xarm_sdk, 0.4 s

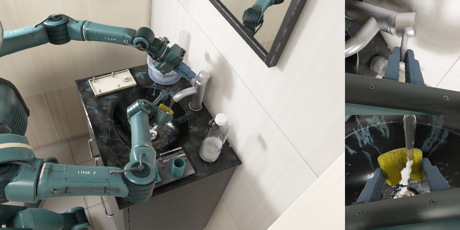R 607 -78 824, 67 22 -71, 31 -95 -1, 63. L 693 -102 1009, 57 -62 -55, 33 -44 84, 10. Base. Camera 138 -679 1758, 41 48 -78, 82 -56 9
right.set_servo_cartesian([607.1, -77.8, 824.0, -179.3, -44.6, 17.6])
right.set_gripper_position(484)
left.set_servo_cartesian([693.1, -102.1, 1009.4, 123.1, -2.6, 41.1])
left.set_gripper_position(79)
base.move(0.0, 0.0, 0.0)

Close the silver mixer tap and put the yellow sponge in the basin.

right.set_servo_cartesian([611.8, -92.2, 823.6, -179.3, -44.7, 17.6])
right.set_gripper_position(481)
left.set_servo_cartesian([694.2, -101.2, 1011.0, 122.5, -3.0, 41.3])
left.set_gripper_position(0)
base.move(0.1, 0.1, 0.0)
